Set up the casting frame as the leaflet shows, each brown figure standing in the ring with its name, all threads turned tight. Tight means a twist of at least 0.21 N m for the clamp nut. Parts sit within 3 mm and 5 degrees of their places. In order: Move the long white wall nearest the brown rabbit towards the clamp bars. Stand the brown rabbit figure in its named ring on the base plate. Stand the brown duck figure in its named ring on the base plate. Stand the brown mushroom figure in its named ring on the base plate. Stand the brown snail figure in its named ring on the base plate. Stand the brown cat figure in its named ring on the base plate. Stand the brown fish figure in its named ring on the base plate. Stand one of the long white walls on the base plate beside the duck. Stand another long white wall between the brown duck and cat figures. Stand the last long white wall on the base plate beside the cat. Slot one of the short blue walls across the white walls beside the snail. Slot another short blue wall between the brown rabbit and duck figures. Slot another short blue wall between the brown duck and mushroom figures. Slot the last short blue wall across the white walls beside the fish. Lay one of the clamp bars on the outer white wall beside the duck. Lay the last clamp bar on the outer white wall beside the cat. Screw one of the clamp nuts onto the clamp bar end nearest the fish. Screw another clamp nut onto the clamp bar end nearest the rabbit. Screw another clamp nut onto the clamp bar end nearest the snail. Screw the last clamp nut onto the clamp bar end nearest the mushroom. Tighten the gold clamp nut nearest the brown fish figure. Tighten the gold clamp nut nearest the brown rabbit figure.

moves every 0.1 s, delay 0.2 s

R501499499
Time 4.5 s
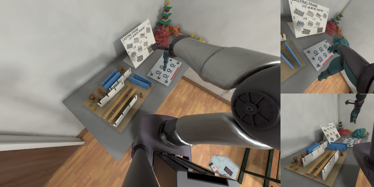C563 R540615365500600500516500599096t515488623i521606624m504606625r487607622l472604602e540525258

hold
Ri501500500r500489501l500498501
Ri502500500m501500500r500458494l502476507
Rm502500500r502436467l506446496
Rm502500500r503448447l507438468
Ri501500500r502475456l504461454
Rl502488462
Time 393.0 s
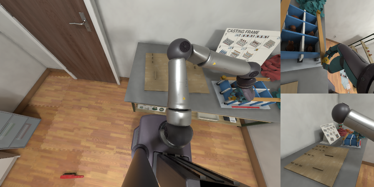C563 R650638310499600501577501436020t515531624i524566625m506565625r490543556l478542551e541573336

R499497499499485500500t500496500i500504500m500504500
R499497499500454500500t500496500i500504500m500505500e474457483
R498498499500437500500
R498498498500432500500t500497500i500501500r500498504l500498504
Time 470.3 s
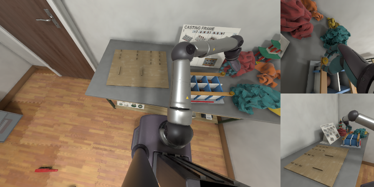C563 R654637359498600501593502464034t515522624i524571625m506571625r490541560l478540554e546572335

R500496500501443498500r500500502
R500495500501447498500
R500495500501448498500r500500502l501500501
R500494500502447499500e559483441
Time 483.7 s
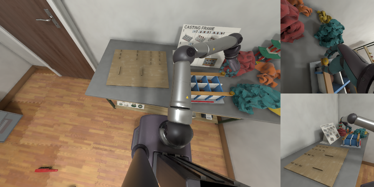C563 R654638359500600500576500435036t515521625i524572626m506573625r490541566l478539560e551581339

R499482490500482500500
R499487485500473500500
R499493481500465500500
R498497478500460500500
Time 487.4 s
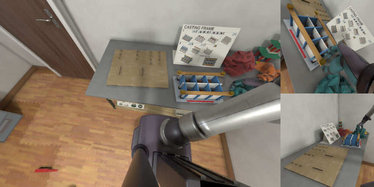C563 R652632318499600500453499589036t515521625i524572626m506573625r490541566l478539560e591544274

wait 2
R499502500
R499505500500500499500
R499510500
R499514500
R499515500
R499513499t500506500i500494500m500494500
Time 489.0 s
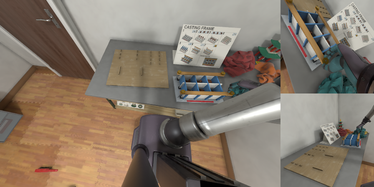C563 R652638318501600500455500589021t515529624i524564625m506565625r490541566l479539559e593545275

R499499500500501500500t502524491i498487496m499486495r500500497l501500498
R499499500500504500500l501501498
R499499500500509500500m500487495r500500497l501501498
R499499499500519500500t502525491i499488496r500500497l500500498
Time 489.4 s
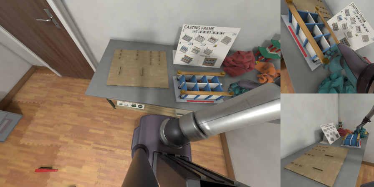C563 R652638318500600500455500590019t516530624i523563625m506564625r490541562l479539556e593545275

R499499499500531500500
R499499498500547500500r500501497l500500498
R499499498500561500500
R499498498500571499500
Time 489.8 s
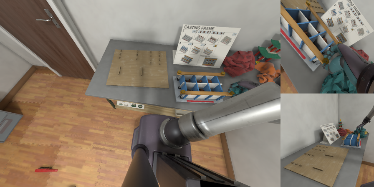C563 R652638318500600500476500597018t515530624i524562625m506564625r490540559l479540554e589542274

R499498498500574499500r499501498l500501499
R500497499500568499500
R500497499500560499500
R501497500501553499500t506525491m499485494r500501499l500501499e460496534
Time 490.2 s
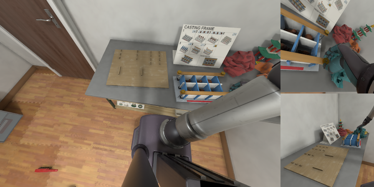C563 R652638318500600499548501588018t513530624i524562625m506564625r490542557l479541552e576534274

R500497499501547498500
R500497499500543498500
R500497499500540499500
R500496499500540499500
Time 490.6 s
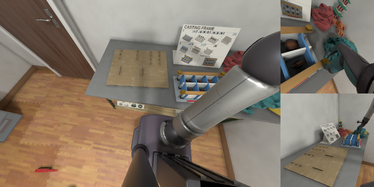C563 R652638318499600500588501547018t513530624i524562625m506565625r490543556l478542551e563532283

R500496499500541499500
R500496499500537499500t508524491
R499496499500530499500
R499497498500522499500
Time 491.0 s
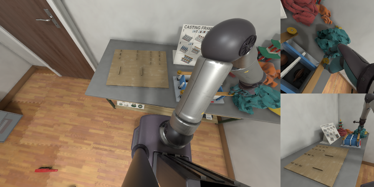C563 R652638318499600500600501506018t512530624i525562625m506565625r490543556l478542551e551538304

R499497498500518499500e484530533
R500498498500515499500t510523491m499483492
R500498498500515500500
R499498498500515500500
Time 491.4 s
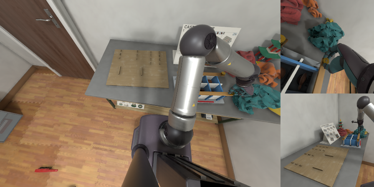C563 R651638318500600500598500482017t512531623i525562625m506565626r490543556l478542551e543549318

R500498498500515500500
R500499498500515500500
R500499498500514500500
R499499498500514500500t511523492i496488496
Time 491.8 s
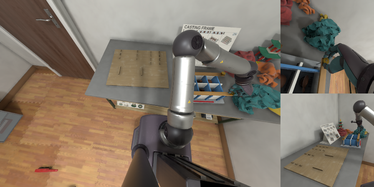C563 R652638318501600500594499467017t513531623i525562625m505565625r490543556l478542551e540556325

R499499497500515501500
R499499497500520501500
R499499499500500500500
hold
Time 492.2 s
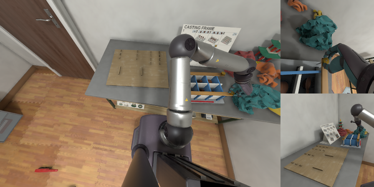C563 R652638318501600500588499453017t514531623i525562625m505565625r490543556l478542551e539563330

hold
hold
hold
R500500498500504501500
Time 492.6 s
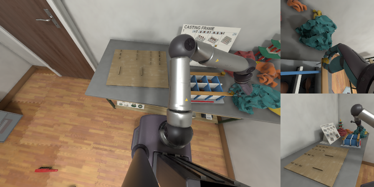C563 R652638319502600500589499455017t515531624i524563625m505564625r490543556l478542551e539563330

R500500497500508502500
R500500497500511502500
R500500497500512501500
R499500497500509501500
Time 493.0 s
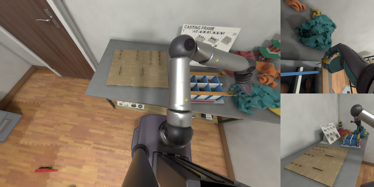C563 R652638318501600500588499452017t515531624i524562625m505564625r490543556l478542551e540564331

hold
hold
hold
hold
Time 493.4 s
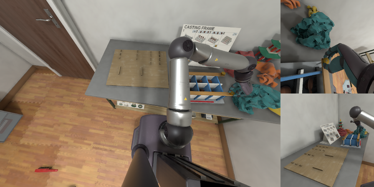C563 R652638318500600500584500445018t514531624i524562625m505565625r490543556l478542551e540567333

R499499499500500500500
Rt510523491i497487495
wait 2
R499499499500500500500
hold
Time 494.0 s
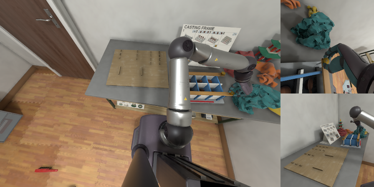C563 R652638319500600500584500445017t514531624i525562625m505565625r490543556l478542551e540567333

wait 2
Rt508517495i497491497m501488495
R499499498500502501500t502505499i499497499m500496499
R499499496500503501500t500499500i500501500m500501500
Rt500497500i500503500m499503500
Rt501494500i500506500m500505500
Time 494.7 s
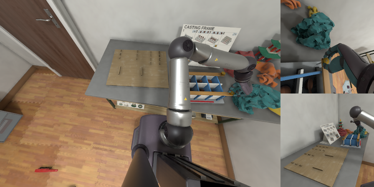C563 R652638319500600500584500446018t514530624i525562625m505565626r490543556l478542551e540567333

Rt501491500i500509500m500508500r500497503l500499501
Rt501493500i499509499m501504499r500498506l501498505
Rt501496500i499504500r500499505l500498504
Rm501499500r500500503l501498504
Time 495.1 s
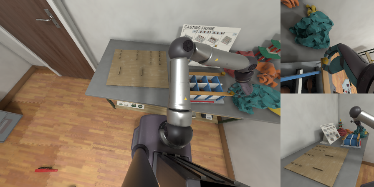C563 R652638318500600500583500444030t514525624i525569625m505571626r490542556l478542551e541567333

Rr500500502l500499505
Rr500500502
Rt500501500r500500502
Rr500500502
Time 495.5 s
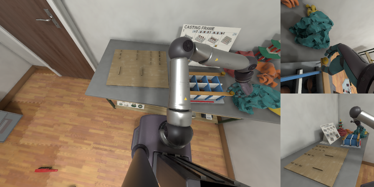C563 R652638318500600500583500444037t515521624i524573625m506572625r490540562l479539556e541567333

Rr500500502
Rr500500502
Rl501500500
Rr500500501
hold
hold
R501500499
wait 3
